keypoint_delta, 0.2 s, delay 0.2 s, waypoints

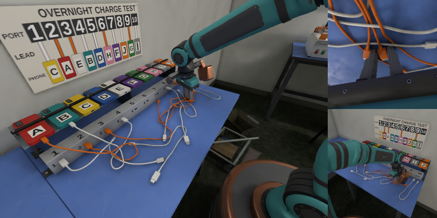R 118 388 628, 17 98 12, -56 0 83, 21. Camera 403, -1 59 80, 100 2 0

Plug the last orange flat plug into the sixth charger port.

R501500501487500517510500482
